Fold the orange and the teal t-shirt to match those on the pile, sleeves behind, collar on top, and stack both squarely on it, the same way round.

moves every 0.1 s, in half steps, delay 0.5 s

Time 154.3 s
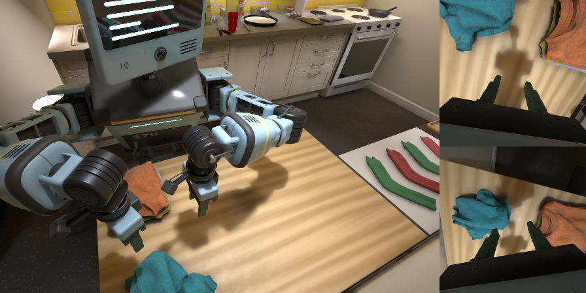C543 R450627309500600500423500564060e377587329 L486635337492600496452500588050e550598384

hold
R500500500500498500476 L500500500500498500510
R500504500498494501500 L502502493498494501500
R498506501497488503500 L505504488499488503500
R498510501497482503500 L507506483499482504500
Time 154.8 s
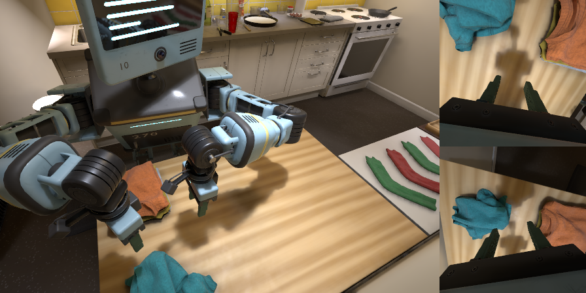C543 R450628309500600500423500564060e377587329 L487635336492600496452500588050e550598384

R500512500495480504500 L508506479497478503500
R500512500492478502500 L509506476497476503500
R498512501492474502500 L511506474497474505500
R496514501493472504500 L512508473495472506500
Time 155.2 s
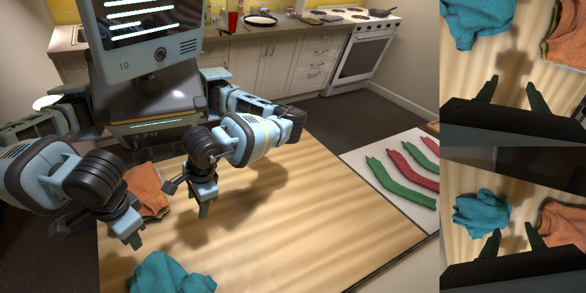C543 R450628309500600500422500562043e377587329 L487635336492600495450500587060e550598384

R498516501493472504500 L512508471495470504500
R498516501492470502500 L513508469495470504500
R496518501492468502500 L513508467493468504500
R498518501490468501500 L513508467493466504500e503498503
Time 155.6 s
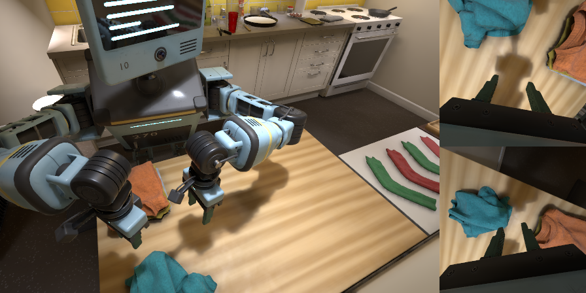C543 R450630309498600496414500550036e377588329 L488636331491599492438500578060e550599384

R499518503490468501500 L513508469492466502500
R498516501490468501500 L513508467492466502500
R498516501490468501500 L513508467494468502500
R498518501491468499500e484502501 L513510467494468502500
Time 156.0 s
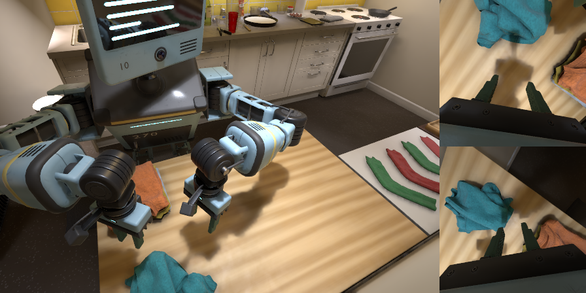C543 R450633309497599489405500531036e376589328 L491638325489599487422500563060e551601385

R498518501491468499500 L513508467492468502500
R496516501491468499500 L511508469492468502500
R498514501491470499500 L512506471492470501500
R498514501493472498500 L512508471494472500500
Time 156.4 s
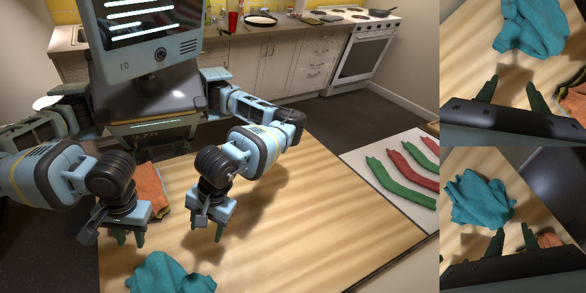C543 R449637310499598482400500507036e373591328 L494640318491597479409500541060e551601384

R498514501493474498500 L511508474494472500500
R498514501492476496500 L509508476494474500500e489494493
R498512501494480495500 L508506479496478499500
R498510501495482497500 L509502481496482499500
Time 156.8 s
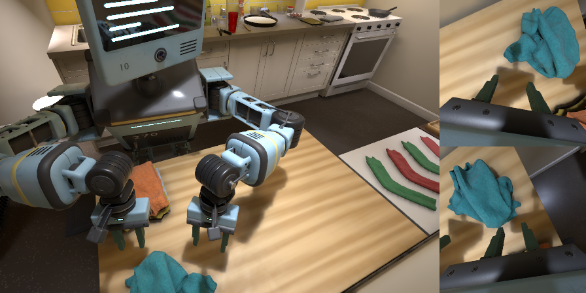C543 R449641310505597475402500482036e369592328 L497642311495596473402500518060e549602383

R500508500496484499500 L508504485496484499500
L503502491
hold
R500500500 L500500500
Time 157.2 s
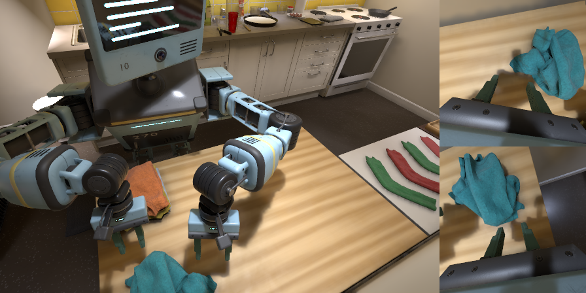C543 R449644310512595471407501463036e364595328 L499643305501595468400501498060e547602381

hold
R500502500500500500496 L500502500500500500484
R501508497 L499506496503500501500
R503514495502500499500 L496512493504500501500
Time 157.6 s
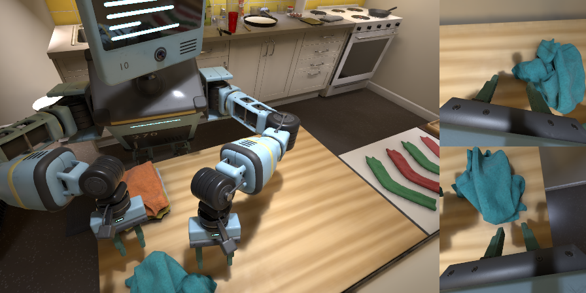C543 R448645310516594470411500453036e362596328 L500644302505594466401501487060e545602380

R503520495503500501500 L495518491504500501500
R503524495503500501500 L495522491505500503500
R506526494503498501500 L495524491507500502500
R506526492503498501500 L493524490507500502500
R506528492503500501500 L493526490507500502500
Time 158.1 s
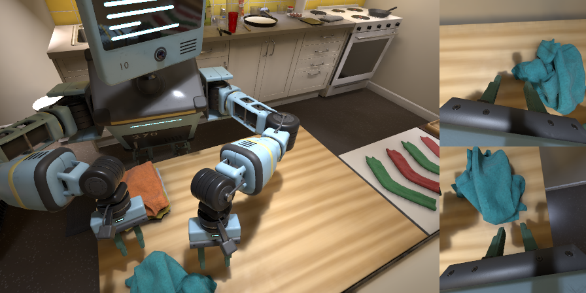C543 R449646310516594470411500454032e362597328 L500644302505594467401500487044e545602380

R506528492503500501500 L493528492508500504500
R504526492503500503500 L496526495508500504500
R505526494505500503500 L496526495507500502500
R505524494 L497526497505500503500
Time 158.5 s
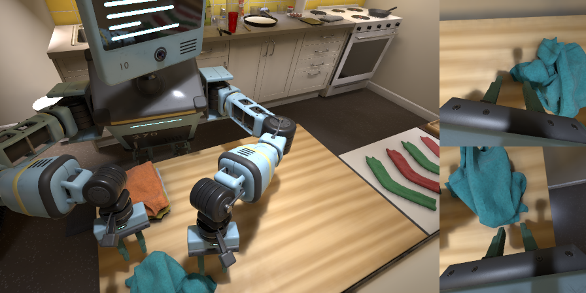C543 R449651309516595472412501453032e363599328 L499649300504596471401500487044e542604378

R504522492503500501500 L497524497505500503500
R505518494 L497520497505500503500
R505516494503500501500 L496520499504500501500
R503514495 L498518501504500501500
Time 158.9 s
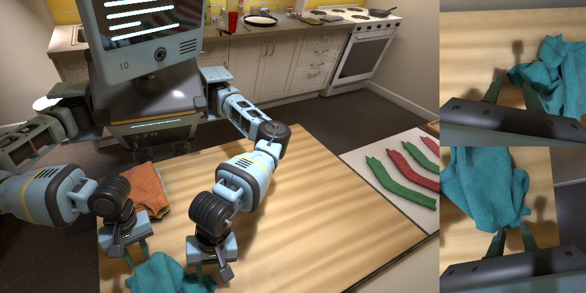C543 R450656307514596474412500453032e365602327 L498655298501597476401498487044e539607376

R501510497 L500514500
hold
hold
hold
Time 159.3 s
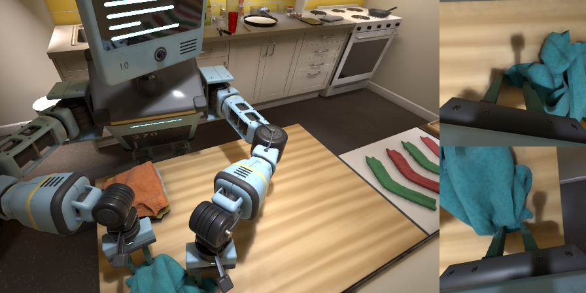C543 R451661306513596476412500453032e367605326 L497660297500598480401497486044e536610374

hold
hold
R501504497502500499495 L502506499502500499496
hold
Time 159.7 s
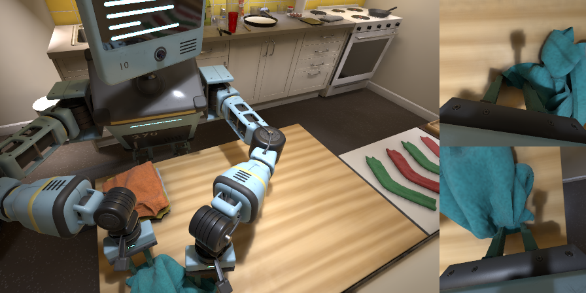C543 R452663305513596477412500453032e368606326 L497662297499598482401496486044e536612374

hold
R500504500 L502506499499500498497
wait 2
R500504500500500500496 L502506499502500499495
hold
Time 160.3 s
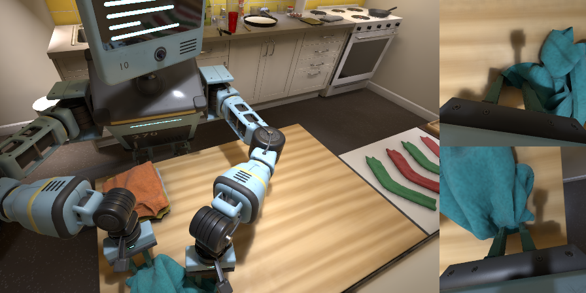C543 R452663305513597478412501453027e368606326 L497662297498598482401496487040e535612374

hold
hold
R500506500501502502496 L504506499499500498493
hold
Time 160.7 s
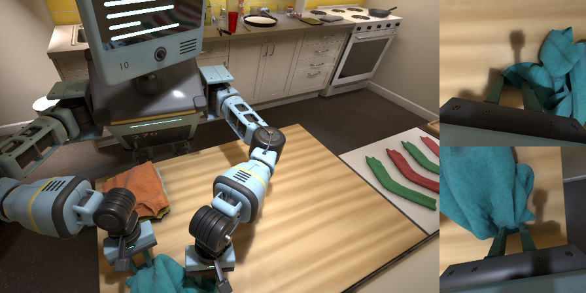C543 R452663305513597477412501453026e368606326 L496662297498598482401496487033e536612374

R500506500500500500500
R499506498500500500495 L504506501501498497493
hold
hold
R500506500500500500497 L502506499500500500494
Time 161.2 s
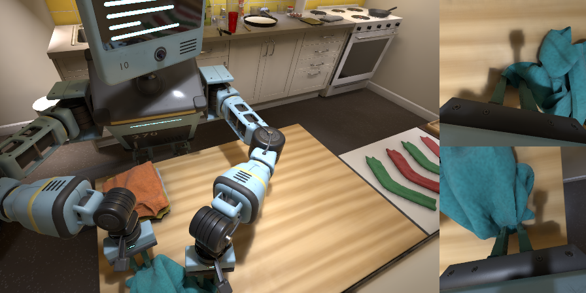C543 R452663305513597477412501453020e368606326 L496662297498598482401496487026e535612374

Le503494501
hold
L504506499501500497500
R500506500502500499494 L504506499501500497493
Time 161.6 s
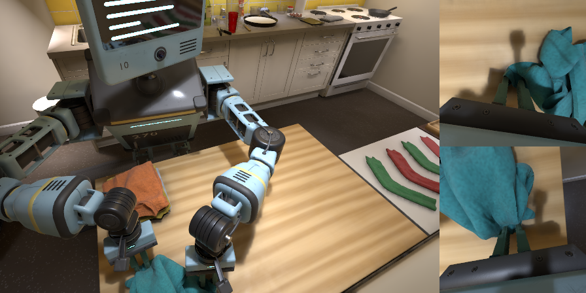C543 R452663305513596477412500453015e368606326 L497662297499598482401496486019e535612374

R500506500502500499494 L502506499502500499493
hold
R499506498501500502500
L502506499499500498500
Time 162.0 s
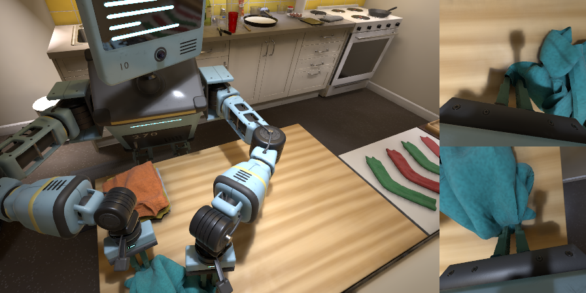C543 R452663305513596477412500453012e368606326 L496662297498598482401496486014e536611374

hold
hold
hold
hold
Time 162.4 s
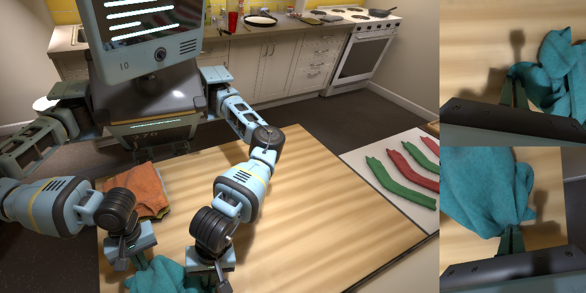C543 R452663305513596477412501453004e368606326 L497662297498598483401496486006e535611374

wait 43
L502508499
hold
hold
R499494498500500500500 L507494502
R499482498e501482502 L513480507499498498500
R502470499497500499495 L516466510497496497500
R503462501 L514458512496496495495
R500460500497500499500 L515454514496496495500
R501456497497500499500 L519450513495496497500
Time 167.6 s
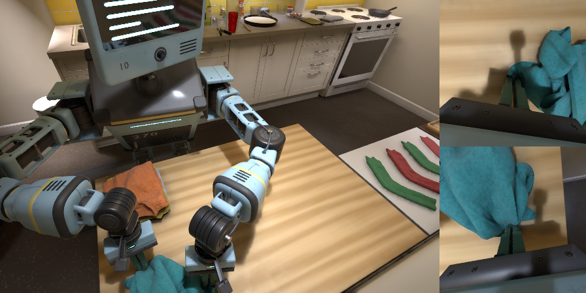C543 R452663305513597477412501453004e368606326 L497662297499598482401496486006e535611374

R502456499497500499500 L524450516495496497500
R504452499496500499500 L524448517495496497500
R506450498495500497500 L526450521493494498500
R506450498495500497500 L530450522493494498500
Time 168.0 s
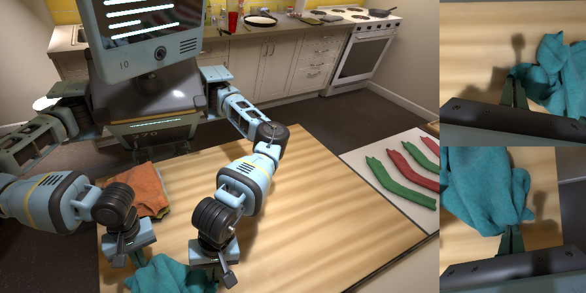C543 R452658305513596476412501453003e368602326 L499656299501598481401498484005e538607375

R508450499495500497500 L533450525491494497500
R513448500495500497500e505486503 L536448526491492497500e536470535
R515448501492500496500e508472506 L539450530489492497500
R517448501492500496500e513468507 L539450530489492497500
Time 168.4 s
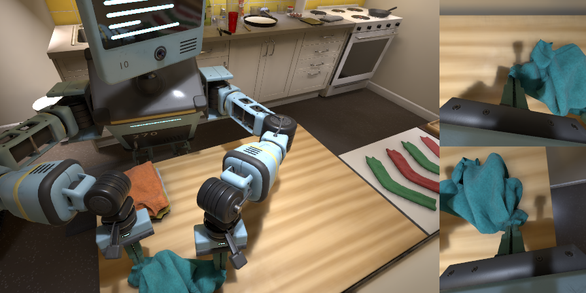C543 R453648305514595474412500453003e367598327 L504645303504597477402500481003e543602379

R521448500492500496500e515466508 L539450532489492497500
R523448501492500496500e519472507 L542452533489492497500
R524450503491500497500 L544454534488492495500
R526450502491500497500 L545452536488492495500
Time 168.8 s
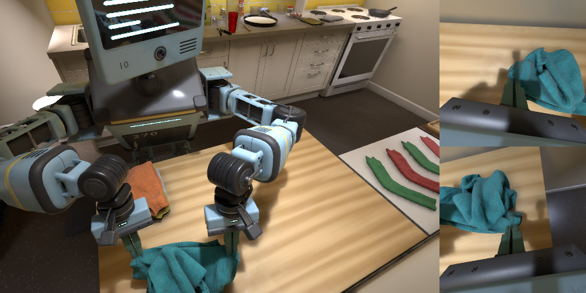C543 R454637304516594470412501453003e368594328 L511634308507595470403500477003e551597385

R526452502492500494500 L543454537491492497500
R524452503492500494500 L543456537491492497500
R524454503491500497500 L543458535490492495500
R524456503491500497500 L543460537490492495500
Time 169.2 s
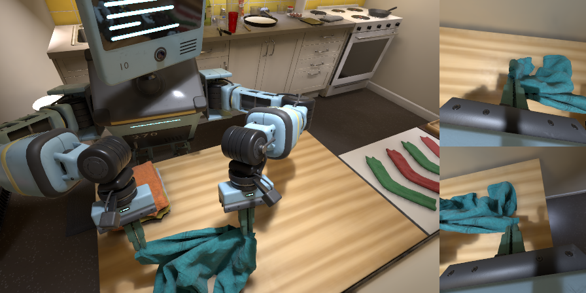C543 R459626305519592465412501453003e372587329 L519623315511592462404500471003e559593394

R525460505492500496500 L541462537492492496500
R522460503492500494500 L539464538492492496500e520490544
R522462503491500497500 L539464536492492496500e518490543
R522466503491502497500 L539466536494492495500e515490539
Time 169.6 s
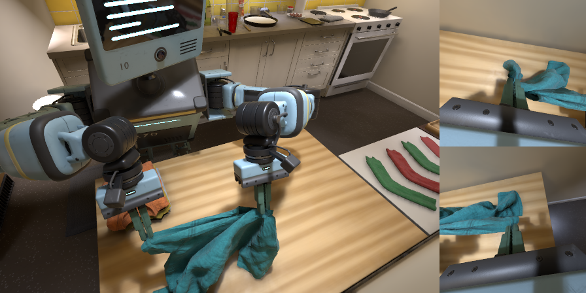C543 R464615305522589460412501453003e376582331 L529613323516588456406500466003e565590404

R520468504492502496500 L538472534494494495500
R518470503492502496500 L536476533494494495500
R517474501493502498500 L535476531496494495500
R515476501493502498500 L532478530496494495500
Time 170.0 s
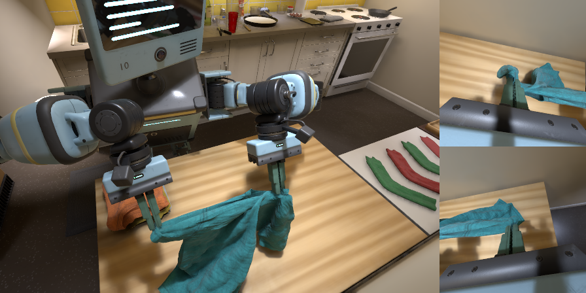C543 R470606306526585454412501452003e380578332 L537605331521584451408499461003e570589413

R510480499494502500500 L529482526499494496500
R506484498494502500500 L526486523499494496500
R501490496 L519492515
L513498507
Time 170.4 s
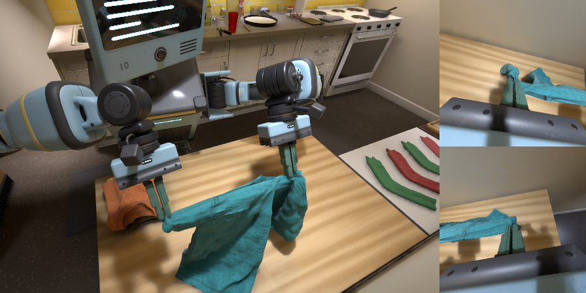C543 R475599308529582450412501452003e384574334 L544598338524581447410499457003e573588421

hold
hold
hold
hold
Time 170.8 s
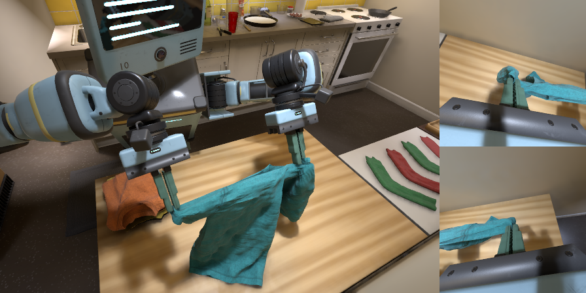C543 R479594309531579447413501451003e388572336 L549594343527579445411499454003e575588426

hold
hold
hold
hold
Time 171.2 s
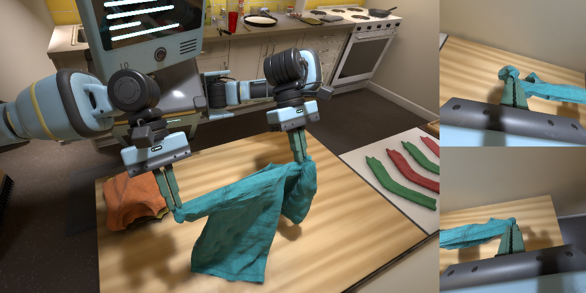C543 R480594309531579447413501451003e388572336 L550594344527579445411499454003e575588427

hold
hold
hold
hold
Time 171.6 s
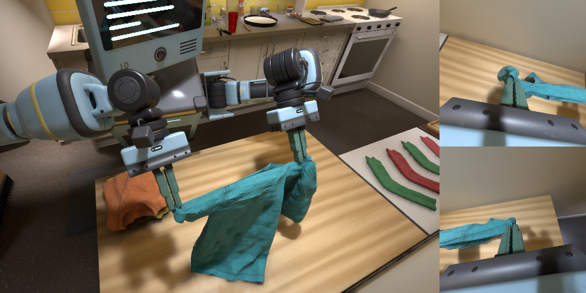C543 R480594309531579447413501451003e388572336 L550594344527579445411499454003e575588427

hold
hold
hold
hold
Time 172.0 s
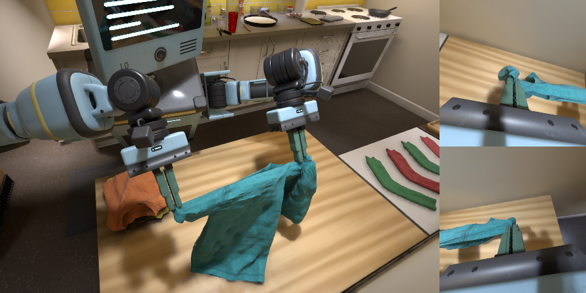C543 R480594309531579447413501451003e388572336 L550594344527579445411499454003e575588427

hold
hold
hold
R499502496 L504502499
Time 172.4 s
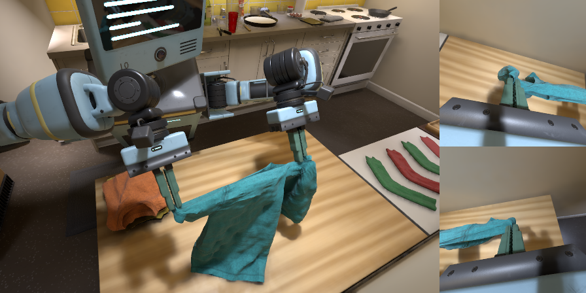C543 R480594309531579447413501451003e388572336 L550594344527579445411499454003e575588427

R507502502 L499502498
R512502505 L499502498
R512500505 L499502496501498497500
R506500500 L499500498
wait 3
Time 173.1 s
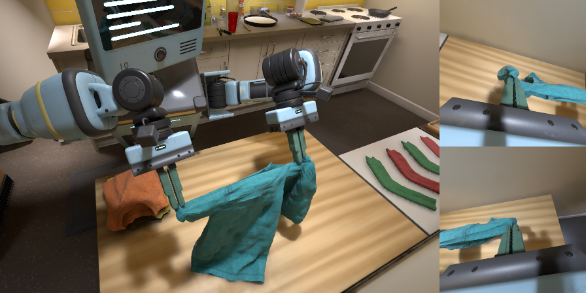C543 R482594310531579446413501451003e390572336 L549594343528579445411499454003e575588426

L502502499
hold
hold
hold
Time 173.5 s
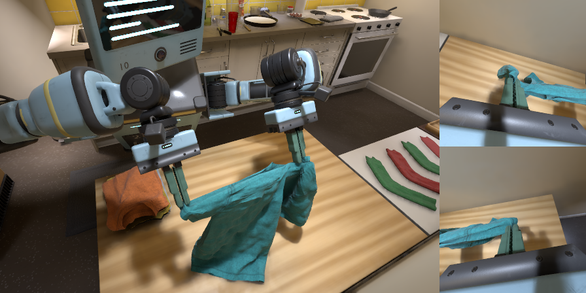C543 R483594311530579446412501452003e392571337 L548594343528579445412499453003e575588426

hold
hold
hold
hold
hold
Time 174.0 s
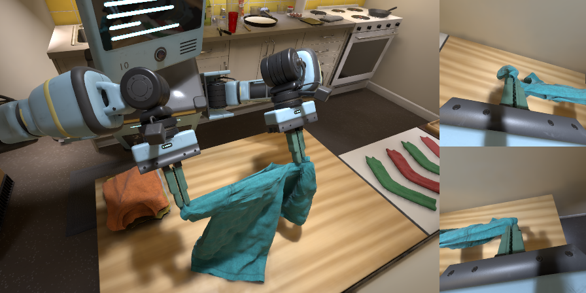C543 R483594311530579446412501452003e392571337 L548594343528579445412499453003e575588426

hold
hold
hold
hold
R496502495 L498500501503498503500
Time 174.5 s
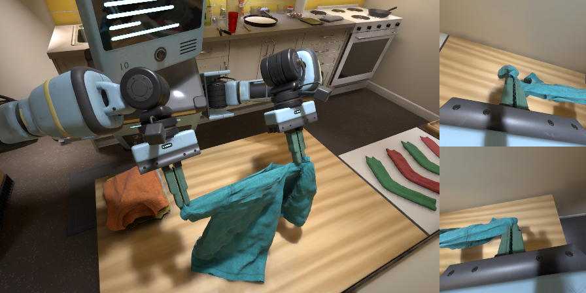C543 R483594311530579446412501452003e392571337 L548594343528579445412499453003e575588426

R498502492 L496498501502496508500
R496500489500500500500 L494498502504494511500
R496500489 L492498502504494511500
R498500488498500501500 L490498503504492513500
R498500488498498501500 L490498503505492515500
